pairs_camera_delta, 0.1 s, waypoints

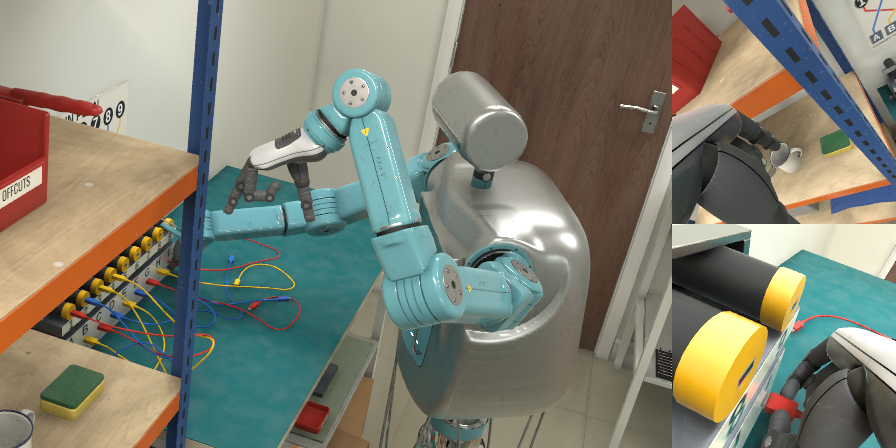R -386 98 2156, -54 70 47, 29 -37 88, 5, tips 16 33 106, 18 60 108, 6 46 62. L -97 -20 1313, -15 88 46, 99 9 14, 72, tips 15 12 123, 16 -105 124, 6 -44 74. Base. Camera 1938, 14 -88 -46

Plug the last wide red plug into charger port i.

R: position x=-5 y=-1 z=+0 rotation rx=-0.1 ry=-0.5 rz=+0.2 grip=-5 thumb thumb_x=+4 thumb_y=+16 thumb_z=-9 index index_x=+4 index_y=-18 index_z=-12 middle middle_x=+0 middle_y=-1 middle_z=+0 | L: position x=-1 y=+0 z=+1 rotation rx=+0.0 ry=+0.1 rz=-0.2 grip=+1 thumb thumb_x=+0 thumb_y=+0 thumb_z=+0 index index_x=+0 index_y=+0 index_z=+0 middle middle_x=+0 middle_y=+0 middle_z=+0 | base forward=+0 left=+0 turn_left=+0.0
